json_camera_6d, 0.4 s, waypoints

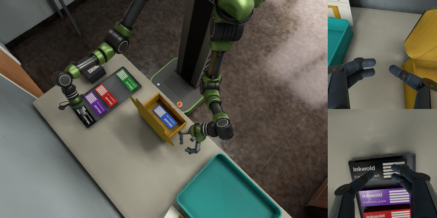R -464 8 1144, -15 43 89, -65 -73 24, 38, tips 0 -27 146, 12 28 147, -12 27 147. L 99 193 1037, -54 69 48, -68 -70 22, 26, tips 0 22 130, 12 -21 130, -12 -22 130. Base. Camera 1943, 2 -33 -94
{"right": {"position": [-0.464, 0.008, 1.144], "rotation": [-0.749, 0.540, -0.384, -0.645, -0.725, 0.240], "gripper": 0.038, "thumb": [0.000, -0.027, 0.146], "index": [0.012, 0.028, 0.147], "middle": [-0.012, 0.027, 0.147]}, "left": {"position": [0.099, 0.193, 1.037], "rotation": [-0.491, 0.206, -0.846, -0.680, -0.698, 0.225], "gripper": 0.026, "thumb": [0.000, 0.022, 0.130], "index": [0.012, -0.021, 0.130], "middle": [-0.012, -0.022, 0.130]}, "base": [0.000, 0.000, 0.000]}

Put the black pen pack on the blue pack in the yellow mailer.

{"right": {"position": [-0.464, 0.008, 1.144], "rotation": [-0.749, 0.540, -0.384, -0.645, -0.725, 0.240], "gripper": 0.023, "thumb": [0.000, -0.019, 0.146], "index": [0.012, 0.020, 0.147], "middle": [-0.012, 0.019, 0.147]}, "left": {"position": [0.099, 0.193, 1.037], "rotation": [-0.497, 0.207, -0.843, -0.677, -0.700, 0.227], "gripper": 0.027, "thumb": [0.000, 0.022, 0.130], "index": [0.012, -0.021, 0.131], "middle": [-0.012, -0.022, 0.131]}, "base": [0.000, -0.001, 0.000]}
